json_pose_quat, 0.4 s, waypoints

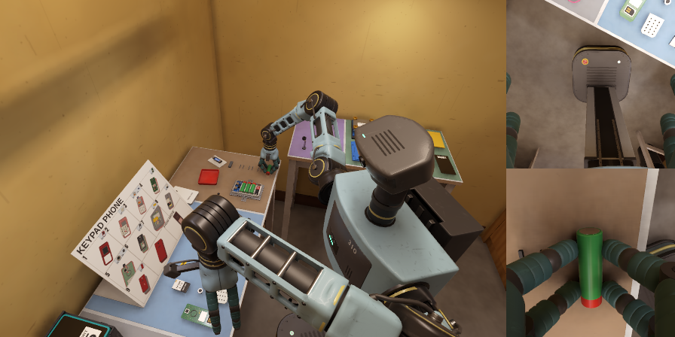R 139 -670 17, 0 0 -100, -90 43 0, 15, tips 19 -16 131, 19 15 131, -19 16 131, -19 -15 131. L 440 85 394, 0 0 -100, 0 -100 0, 112, tips 19 66 131, 19 -66 131, -19 -66 131, -19 66 131. Base. Camera 432 364 965, -15 -73 -66, -98 20 0
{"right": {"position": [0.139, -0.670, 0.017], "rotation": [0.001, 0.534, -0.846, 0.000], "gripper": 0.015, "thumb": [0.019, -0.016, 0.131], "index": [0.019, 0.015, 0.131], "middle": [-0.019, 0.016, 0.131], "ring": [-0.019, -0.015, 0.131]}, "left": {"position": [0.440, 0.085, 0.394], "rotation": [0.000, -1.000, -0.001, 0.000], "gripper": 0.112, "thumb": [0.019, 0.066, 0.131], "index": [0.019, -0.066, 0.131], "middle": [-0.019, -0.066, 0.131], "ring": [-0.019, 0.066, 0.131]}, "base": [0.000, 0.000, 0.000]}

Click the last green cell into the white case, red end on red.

{"right": {"position": [0.151, -0.654, 0.047], "rotation": [0.008, 0.671, -0.741, -0.003], "gripper": 0.000, "thumb": [0.019, -0.009, 0.128], "index": [0.019, 0.002, 0.126], "middle": [-0.019, 0.002, 0.126], "ring": [-0.019, -0.001, 0.126]}, "left": {"position": [0.440, 0.084, 0.394]}}
